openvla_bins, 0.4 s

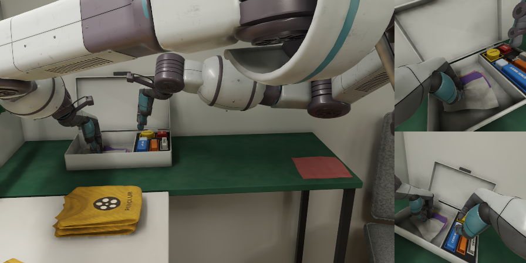R -176 -33 1201, -30 83 46, -15 -52 84, 8, tips 22 38 153, 24 78 155, 9 54 93. L -327 62 1262, 29 90 32, 2 33 -94, 0, tips 22 -48 152, 25 -68 154, 8 -55 86. Base. Camera 519, -1 -94 -35

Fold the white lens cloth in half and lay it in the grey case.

128 128 128 128 128 128 17 128 128 128 128 128 128 128 128 128 128 127 131 129 128 129 1 128 128 128 128 128 128 129 128 123 128 128 128
